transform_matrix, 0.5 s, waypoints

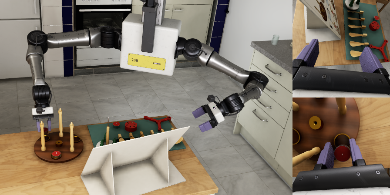R 562 -391 67, 45 25 -86, 49 -87 0, 37. L 485 322 212, 27 -79 -55, -93 -35 4, 94. Base. Camera 1898 264 1101, -86 -12 -50, -18 98 9
right matrix: 0.747 0.491 0.449 0.562 0.423 -0.871 0.248 -0.391 0.513 0.004 -0.858 0.067; gripper: 0.037
left matrix: 0.228 -0.935 0.272 0.485 -0.498 -0.352 -0.792 0.322 0.837 0.045 -0.546 0.212; gripper: 0.094
base: 0.000 0.000 0.000

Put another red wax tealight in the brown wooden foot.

right matrix: 0.752 0.490 0.441 0.580 0.424 -0.871 0.247 -0.381 0.506 0.001 -0.863 0.055; gripper: 0.032
left matrix: 0.228 -0.935 0.272 0.485 -0.498 -0.352 -0.792 0.323 0.837 0.045 -0.546 0.212
